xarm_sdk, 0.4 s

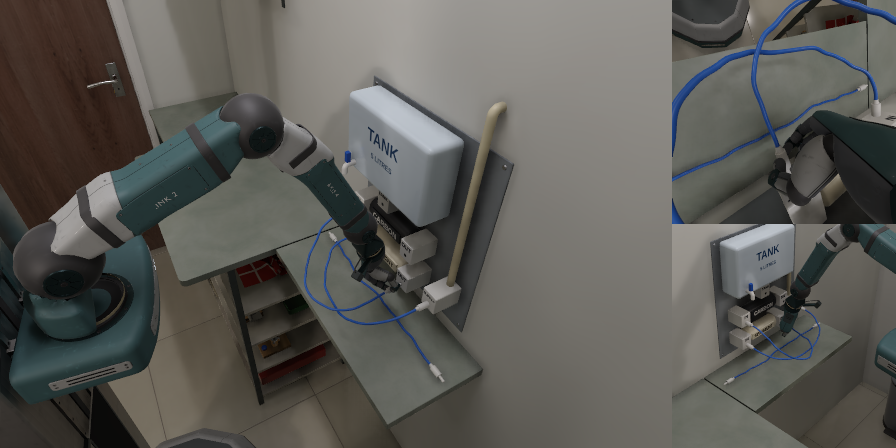R 662 60 945, 59 -47 -66, -18 72 -67, 2, tips 19 34 107, 18 58 109, 6 45 63. Camera 287 -561 1775, 26 71 -65, 94 -34 0
arm.set_servo_cartesian([661.9, 59.7, 944.6, -134.4, 20.0, -147.0])
arm.set_gripper_position(20)
arm.move_thumb(19.5, 34.2, 107.1)
arm.move_index(18.3, 57.6, 108.6)
arm.move_middle(6.5, 45.2, 63.0)

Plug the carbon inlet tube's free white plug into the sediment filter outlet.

arm.set_servo_cartesian([658.8, 60.1, 944.6, -134.2, 19.9, -146.9])
arm.set_gripper_position(0)
arm.move_thumb(19.2, 59.1, 87.2)
arm.move_index(24.3, 31.6, 87.7)
arm.move_middle(6.5, 45.3, 63.0)
